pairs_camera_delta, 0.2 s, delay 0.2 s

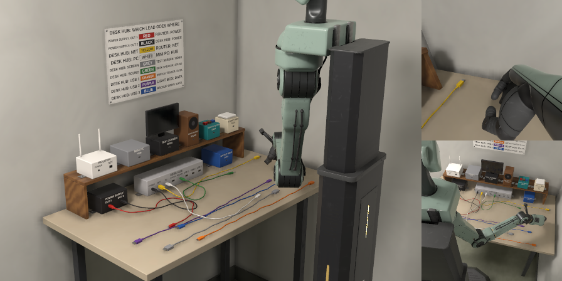R 274 94 2658, -39 63 67, 68 -29 67, 8, tips 22 38 128, 23 76 131, 8 52 90, -13 48 80. Base. Camera 1760, 0 -95 -32

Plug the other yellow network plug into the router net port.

position x=+71 y=-13 z=+48 rotation rx=+0.7 ry=-0.1 rz=+0.0 grip=+1 thumb thumb_x=+0 thumb_y=+0 thumb_z=+0 index index_x=+0 index_y=+0 index_z=+0 middle middle_x=+0 middle_y=+0 middle_z=-1 ring ring_x=+0 ring_y=+0 ring_z=+0 | base forward=+0 left=+0 turn_left=+0.0
